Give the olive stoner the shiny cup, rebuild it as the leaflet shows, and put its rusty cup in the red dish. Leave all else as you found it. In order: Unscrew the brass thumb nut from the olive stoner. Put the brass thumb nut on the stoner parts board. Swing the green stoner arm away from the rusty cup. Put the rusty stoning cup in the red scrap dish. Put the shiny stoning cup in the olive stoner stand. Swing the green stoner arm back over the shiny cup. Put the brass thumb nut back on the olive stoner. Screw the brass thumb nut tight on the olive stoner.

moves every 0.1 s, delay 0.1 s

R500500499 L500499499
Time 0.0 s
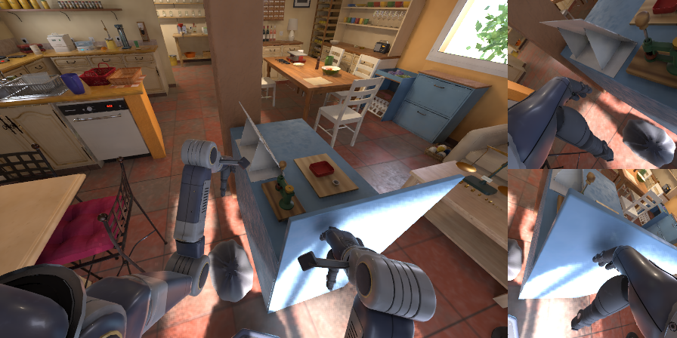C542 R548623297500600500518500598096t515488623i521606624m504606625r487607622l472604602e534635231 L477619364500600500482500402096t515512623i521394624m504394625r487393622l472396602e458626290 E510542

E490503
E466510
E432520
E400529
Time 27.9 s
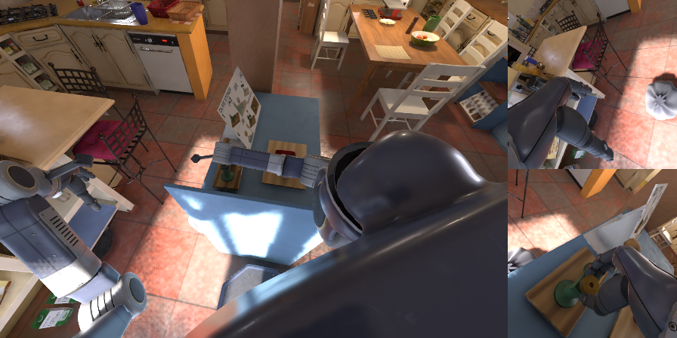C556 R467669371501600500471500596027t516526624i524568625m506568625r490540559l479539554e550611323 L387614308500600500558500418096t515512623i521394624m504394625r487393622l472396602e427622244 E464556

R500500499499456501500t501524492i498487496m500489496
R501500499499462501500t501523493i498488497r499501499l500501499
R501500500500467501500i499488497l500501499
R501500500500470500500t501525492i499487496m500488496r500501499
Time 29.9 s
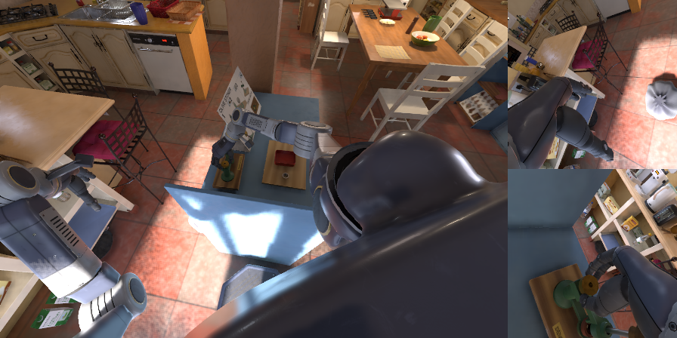C556 R467669371500600500412500453032t516523624i524570625m506570625r490543556l478542551e543594337 L387615308500600500558500418096t515512623i521394624m504394625r487393622l472396602e427622244 E464556

R501499498500541500500t500496500i499505500m500503500r500498504l500498504e535500492
R500498497500536501500i499502500r500499503l501497504
R500498498501533501500t499500500r500498506l501499503
R499499498500532500500r500500504l500500502e511504494
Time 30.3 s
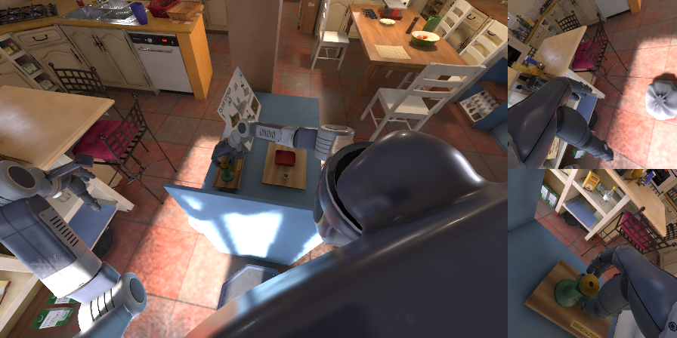C556 R467669371501600500400501508041t516519624i524575625m506574625r490542559l478540554e557594334 L387614308500600500558500418096t515512623i521394624m504394625r487393622l472396602e427622244 E464556

R499500498500532500500r500500504l500500502e506519486
R499500498500532500500r500500502
R500499499500533500500r500500502l500500502
R500499499500538500500r500500502
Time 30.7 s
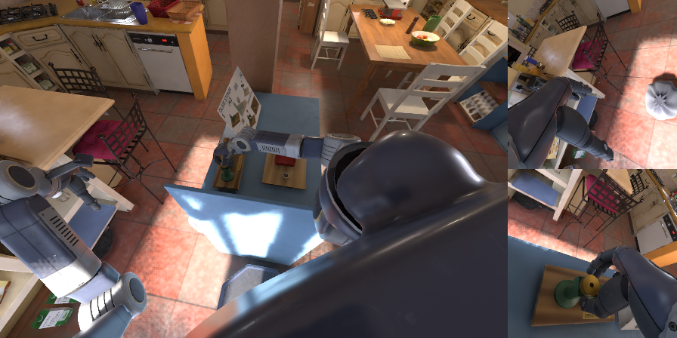C556 R467669371500600499415501553040t515519624i523575625m506574625r490541564l478540556e561599329 L387614308500600500558500418096t515512623i521394624m504394625r487393622l472396602e427621244 E464556

R500499500501544500500l500500502
R500499500501549499500r500499501l501500501
R501500499501553499500e458519492
R501501499500556499500l501499501
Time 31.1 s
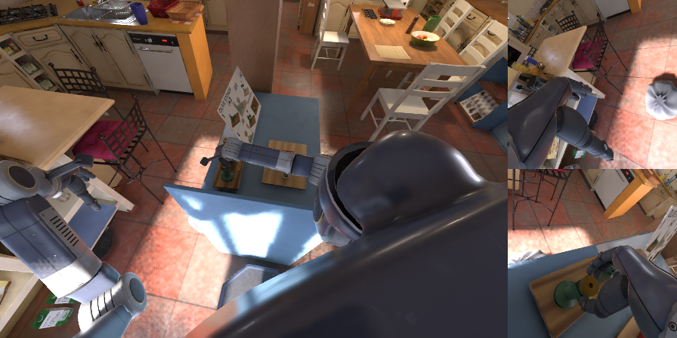C556 R467668371499600499463500593040t515519624i523575625m506574625r490541566l478540559e552612321 L387614308500600500558500418096t515512623i521394624m504394625r487393622l472396602e427622244 E464556

R501500499500556499500e445500505
R501500498500556499500
R501499499500556499500
R501500497500543499500e453486505
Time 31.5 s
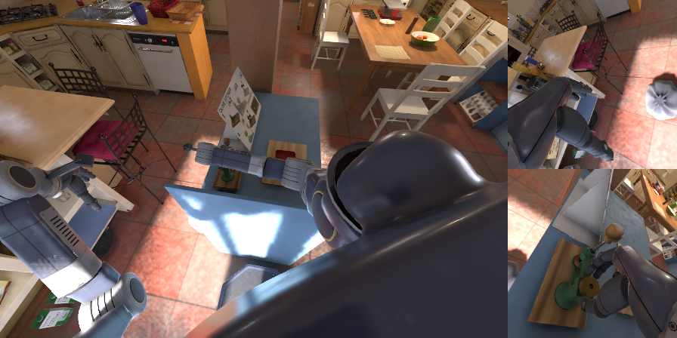C556 R467668372499600500544500590040t515519624i523575625m506574625r490540566l479539560e531614322 L387615308500600500558500418096t515512623i521394624m504394625r487393622l472396602e427622244 E464556

R500499496500520499500
hold
hold
hold
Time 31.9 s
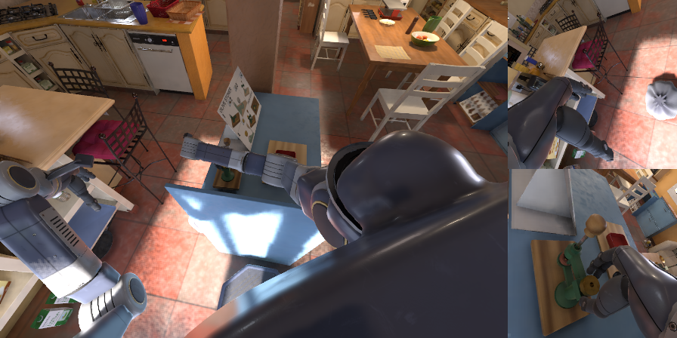C556 R467669371500600501575500566040t515519624i523575625m506574625r490540566l479539560e520611323 L388615308500600500558500418096t515512623i521394624m504394625r487393622l472396602e427622244 E464556

R501500499
hold
R501500499
R501500499
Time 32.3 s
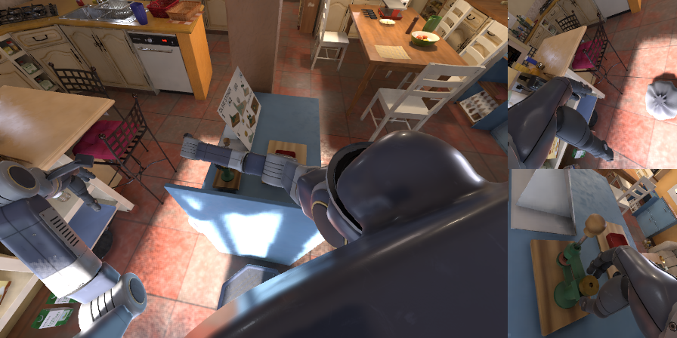C556 R467669371500600500575500567040t515519624i523575625m506574625r490540566l479539560e520611323 L387615308500600500558500418096t515512623i521394624m504394625r487393622l472396602e427622244 E464556

hold
hold
Rt500504500i500496500m500496500
R501499499t500505500m500495500
Ri500496500m500495500
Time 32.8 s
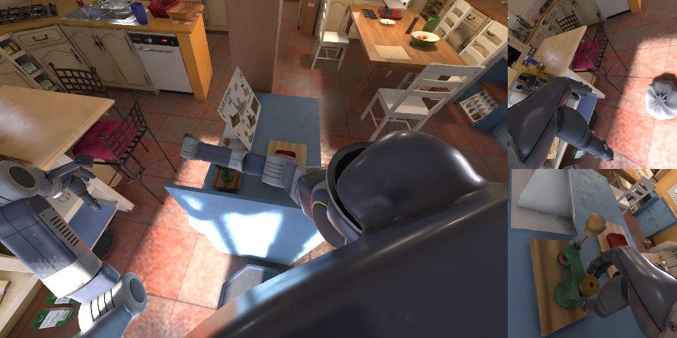C556 R467669371500600500574500567038t515520624i523573625m506573625r490540566l479539560e520611323 L387614308500600500558500418096t515512623i521394624m504394625r487393622l472396602e427622244 E464556

Rt500504500i500496500m500497500
R501499499500495500500t501509498i500497499m500497499r500500499l500500499
R501499499500487500500t502519495i499492498m500492497r500500497l500500498
R501499500500471500500t502523493i499490497m500490496l501500497
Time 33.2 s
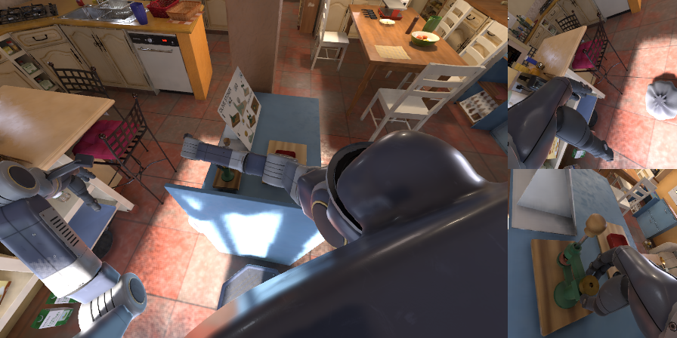C556 R467669371500600500572500569031t515524624i524570625m506569625r490540566l479539559e521611323 L387615308500600500558500418096t515512623i521394624m504394625r487393622l472396602e427622244 E464556

R501499500500454500500t501520494r500500497e544509498
R502499500500447500500t501522494i499489498m500489497r500500497l501501497
R501499500500445500500t501524492m500488496r500500497e552503495
R501499500500445500500t501526492i498488497r500500497l500500498
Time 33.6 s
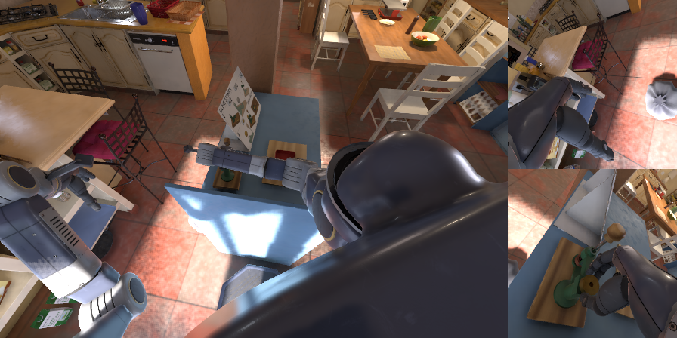C556 R467669371500600500521500598028t516525624i524568625m506568625r490540562l479539556e538615321 L387614308500600500558500418096t515512623i521394624m504394625r487393622l472396602e427622244 E464556

R501500500500445500500t500523493i498490497m500490496r500500497l500500498e544487504
R500500499500450501500t499520494i498491498m500491497l500500498
R500500499499455501500t499518495i499493498m500493497r500501498l500501498e525470519
R501500499499459500500t499515496i499494499m500494498
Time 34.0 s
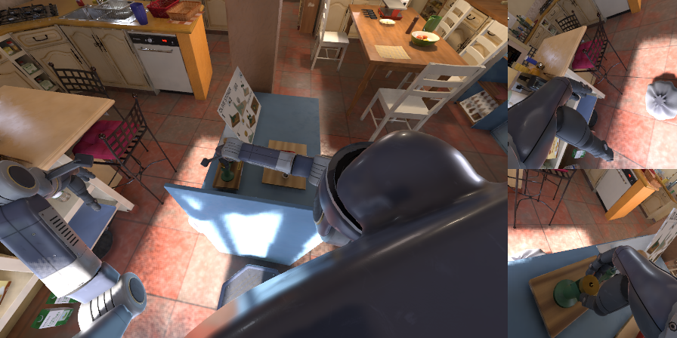C556 R467669371501600500444500583028t516525624i524568625m506568625r491540559l479540553e556610322 L387614309500600500558500418096t515512623i521394624m504394625r487393622l472396602e427622244 E464556

R501500499500464500500t500514497r499501499l500501499
R501500500500468501500r499501499l500501499
R501500500499469500500
R501500500499468500500r500501499
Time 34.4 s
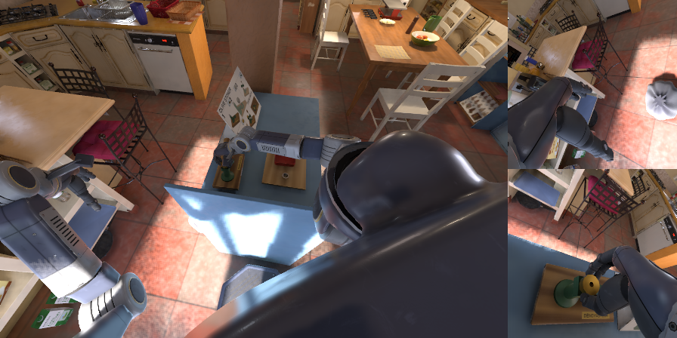C556 R467669371501600500409500541029t516525624i524569625m506568625r490541557l479541551e560598331 L387615308500600500558500418096t515512623i521394624m504394625r487393622l472396602e427622244 E464556

R501500500499466500500
R500500500499465500500t498512497r500502499
R501500500500460500500t498511497i499494498m500494498
R501500499500453500500
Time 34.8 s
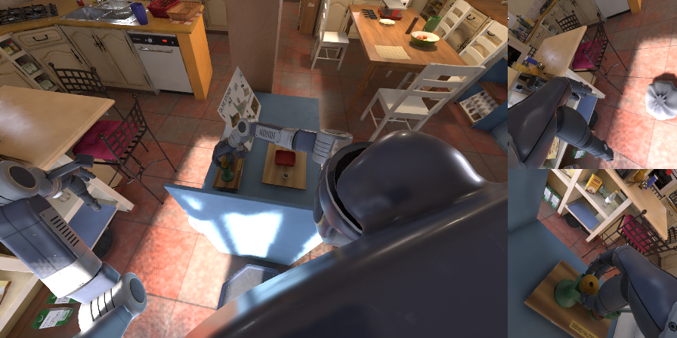C556 R467669371501600500400501492029t516525624i524569625m506569625r490542556l478541551e554597334 L387614309500600500558500418096t515512623i521394624m504394625r487393622l472396602e427622244 E464556

R500500499499462500500e454487513
R499499499499482500500t498514496i499491498m500491497
R500499499t498518495i499490498m500490497
Rt498520494i499489498
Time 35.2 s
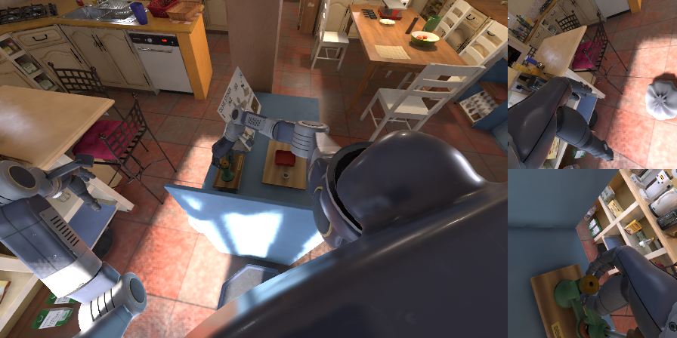C556 R468669371500600500417500445029t516525624i524569625m506568625r490543556l478541551e540594338 L387615308500600500558500418096t515512623i521394624m504394625r487393622l472396602e427622244 E464556

Rt498519494i499490498
R500499499500504500500t500509498i499496499m500495499
R500499499500508500500t501499500i499500500m500499500
R501500499500520500500t501498500i500502500m500501500
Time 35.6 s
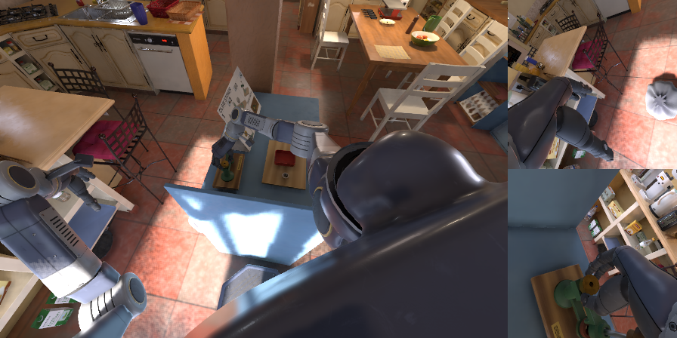C556 R467669371500600500416500447029t515525624i524569625m506569625r490543556l478541551e540594338 L387614308500600500558500418096t515512623i521394624m504394625r487393622l472396602e427622244 E464556

R501500499500536499500t501498500i500503500m500503500
R501500498500543499500t501497500i500503500m500504500e538506489
R501498498500541500500m500502499
R500498498500537501500t500498500
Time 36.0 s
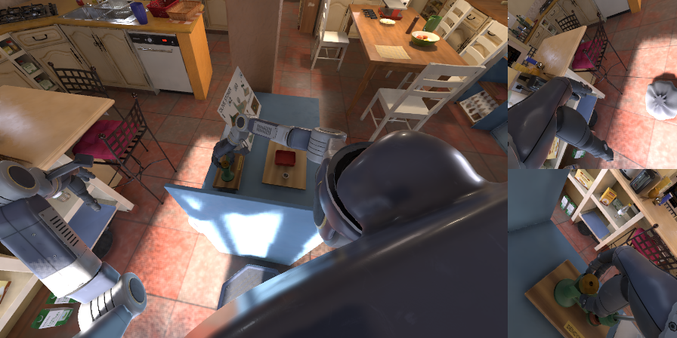C556 R468669371501600500401501489035t516522624i524572625m506572625r490543556l478541551e553597334 L387614308500600500558500418096t515512623i521394624m504394625r487393622l472396602e427622244 E464556

R499499498500534501500r500499501l500499501e513506491
R499500497500533500500t499499500m500501501r500498504l500499503e506520484
R499500498500534500500t499499500r500499503l500499503
R500499499501535500500i500501500r500499506l501499506
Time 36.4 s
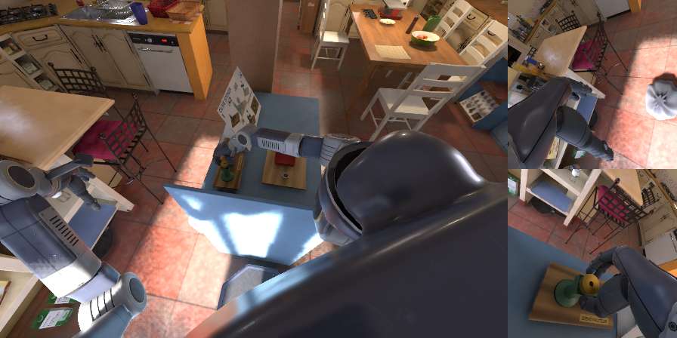C556 R467669371501600499409501541038t516520624i524573625m506573625r490542557l478540552e560600329 L387614308500600500558500418096t515512623i521394624m504394625r487393622l472396602e427621244 E464556

R500499499501539500500m500501500
R501499500500544499500r500500504
R500499500500549499500r500500502l500500502
R500500499501553499500r500500502e458516493
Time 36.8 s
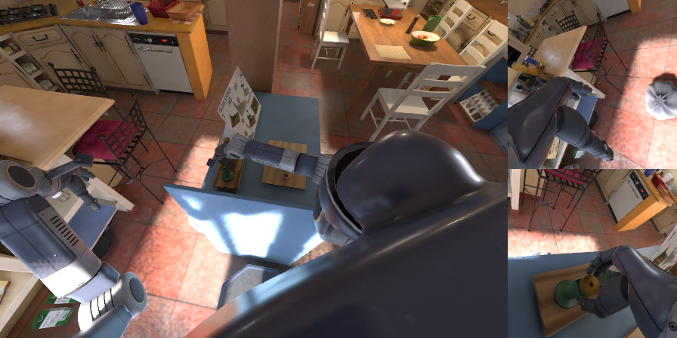C556 R467668371500600499446501584040t515520624i524574625m506574625r490541564l479539558e555612321 L387614308500600500558500418096t515512623i521394624m504394625r487393622l472396602e426621244 E464556

R501501499501555499500
R501501499500556499500r500499501e447498507
R501501498500556499500
R501499499500556498500
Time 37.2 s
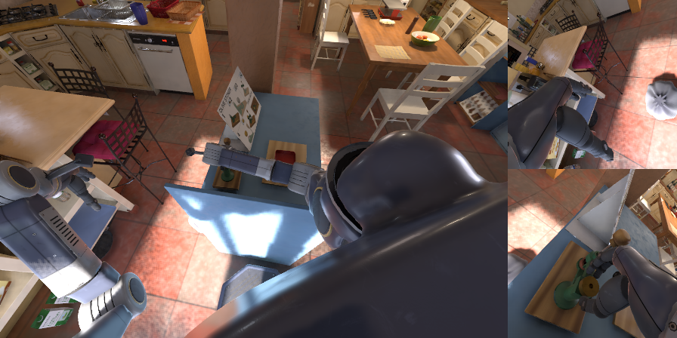C556 R467669372499600500524501597040t515520624i524574625m506575625r490541565l479539559e537616320 L387614309500600500558500418096t515512623i521394624m504394625r487393622l472396602e427622244 E464556

R501499497499543498500
R501499496499521499500
hold
hold
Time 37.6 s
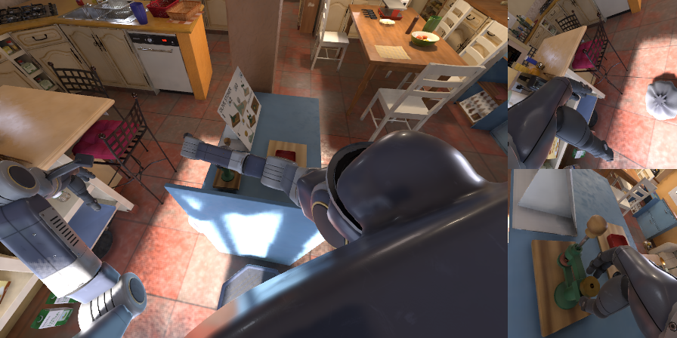C556 R468669371500600500575500567040t515519624i524574625m506575625r490540566l479539559e520612321 L387614308500600500558500418096t515512623i521394624m504394625r487393622l472396602e427622244 E464556

R501499498500500500500
hold
R500500499
Re500494506
